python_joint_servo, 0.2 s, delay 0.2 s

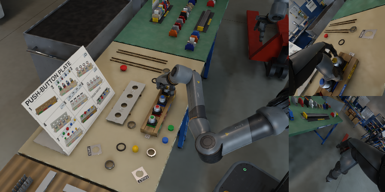R joints 75 120 -72 123 -106 77 -100, 441 -430 152, 0 0 -100, 58 -82 0, 96, tips 17 -13 122, 29 106 123, 6 107 125, -18 107 121. L joints 33 63 -35 116 47 -69 43, 602 225 53, 0 -1 -100, -99 16 0, 22, tips 17 -20 108, 26 -71 109, 6 -45 64, -14 -42 56. Torso joints 620. Base. Camera 20 1018 991, 48 -52 -71, -74 -67 0
right.servo_j([1.309, 2.096, -1.252, 2.140, -1.846, 1.341, -1.739])
right.gripper.move(0.096)
right.move_thumb(0.017, -0.013, 0.122)
right.move_index(0.029, 0.106, 0.123)
right.move_middle(0.006, 0.107, 0.125)
right.move_ring(-0.018, 0.107, 0.121)
left.servo_j([0.576, 1.105, -0.613, 2.031, 0.821, -1.203, 0.748])
left.gripper.move(0.022)
left.move_thumb(0.017, -0.020, 0.108)
left.move_index(0.026, -0.071, 0.109)
left.move_middle(0.006, -0.045, 0.064)
left.move_ring(-0.014, -0.042, 0.056)
torso.move(0.620)
base.move(0.000, 0.000, 0.000)

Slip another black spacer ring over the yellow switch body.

left.servo_j([0.591, 1.110, -0.602, 2.037, 0.844, -1.224, 0.745])
left.gripper.move(0.027)
left.move_thumb(0.017, -0.015, 0.108)
left.move_index(0.026, -0.076, 0.109)
left.move_middle(0.006, -0.045, 0.065)
left.move_ring(-0.013, -0.042, 0.058)
